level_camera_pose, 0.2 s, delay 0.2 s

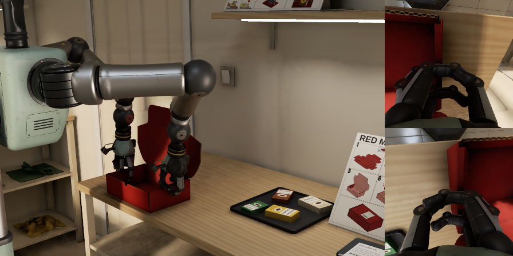R -89 631 1657, -14 98 16, -64 -22 74, 20, tips 0 1 135, 23 -22 97, 0 39 147, -23 -22 97. L -286 632 1879, -10 99 11, -64 -15 76, 27, tips 0 -1 135, 23 20 90, 0 -46 146, -23 24 92. Base. Camera 685, -1 24 97, 100 3 0
R478658664486598516436478574020t500500500i500500500m500500500r500500500 L428658720490599511436485576027t500500500i500500500m500500500r500500500 B500500500

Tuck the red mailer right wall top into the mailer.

R478658664493600507435491575003m500493500r500499499 L428659720490599512436484575027i500499502m500500501r500499501
